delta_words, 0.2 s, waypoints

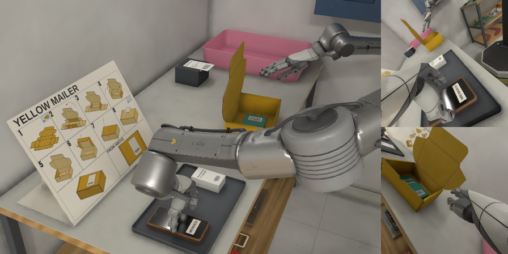R 390 635 1368, -14 99 1, -99 -14 6, 40, tips 30 104 101, 29 155 105, 5 166 110, -19 157 105. L -5 697 726, 1 100 2, -38 2 -93, 71, tips 11 -7 134, 25 -95 135, 6 -95 135, -11 -96 131. Base. Camera 1512, 1 52 86, 100 -2 0

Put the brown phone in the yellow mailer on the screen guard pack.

R right 0 open 1t500500501i500499501m500499501r500499500 L left 2 near 2 open 8t499505499i500496500m500496500r500496500 B500500500
